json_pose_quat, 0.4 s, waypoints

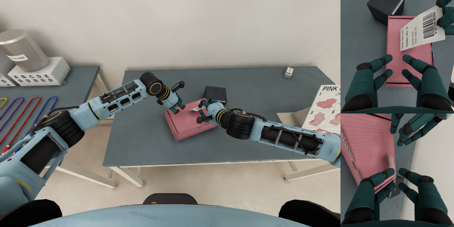R 494 -154 979, 76 24 -60, 58 18 80, 7, tips 19 -13 130, 19 11 131, -19 10 131, -19 -12 131. L 538 -42 939, 21 -50 -84, -93 -38 -1, 20, tips 19 18 131, 19 -18 131, -19 -18 131, -19 19 131. Base. Head 0 55. Camera 126 -1 1462, 57 0 -82, 0 -100 0
{"right": {"position": [0.494, -0.154, 0.979], "rotation": [0.262, 0.528, 0.724, 0.359], "gripper": 0.007, "thumb": [0.019, -0.013, 0.130], "index": [0.019, 0.011, 0.131], "middle": [-0.019, 0.010, 0.131], "ring": [-0.019, -0.012, 0.131]}, "left": {"position": [0.538, -0.042, 0.939], "rotation": [0.154, 0.794, -0.537, 0.239], "gripper": 0.020, "thumb": [0.019, 0.018, 0.131], "index": [0.019, -0.018, 0.131], "middle": [-0.019, -0.018, 0.131], "ring": [-0.019, 0.019, 0.131]}, "base": [0.000, 0.000, 0.000], "head": [0.001, 0.960]}

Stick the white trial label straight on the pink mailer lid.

{"right": {"position": [0.486, -0.132, 0.975], "rotation": [0.270, 0.519, 0.719, 0.375], "thumb": [0.019, -0.012, 0.130], "middle": [-0.019, 0.010, 0.130]}, "left": {"position": [0.538, -0.043, 0.940], "rotation": [0.156, 0.793, -0.538, 0.239], "index": [0.019, -0.019, 0.131], "middle": [-0.019, -0.018, 0.132]}, "base": [0.000, -0.001, 0.001], "head": [0.003, 0.959]}
